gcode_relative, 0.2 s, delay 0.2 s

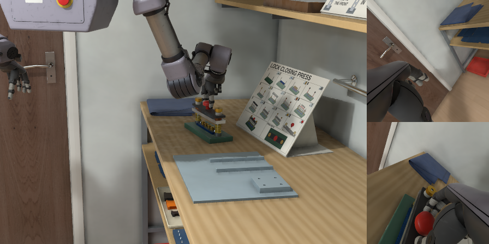R 544 -338 125, -1 -2 -100, 90 43 -2, 45, tips 15 17 124, 23 78 126, 5 77 126, -11 40 64, -27 38 57. L 320 340 175, 0 0 -100, -100 0 0, 96, tips 15 12 123, 26 -105 124, 5 -106 125, -16 -106 122, -40 -102 103. Base. Camera -1368 -649 589, 94 20 -27, 21 -98 1

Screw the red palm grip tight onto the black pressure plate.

T1 G91 G1 X0.4 Y-0.7 Z0.1 A0.0 B-0.1 C23.5 S41.3
T1 M100 (thumb) 0.2 1.8 1.3
T1 M100 (index) -0.6 -3.9 0.0
T1 M100 (middle) 0.0 -4.9 0.1
T1 M100 (little) 0.2 0.0 0.9
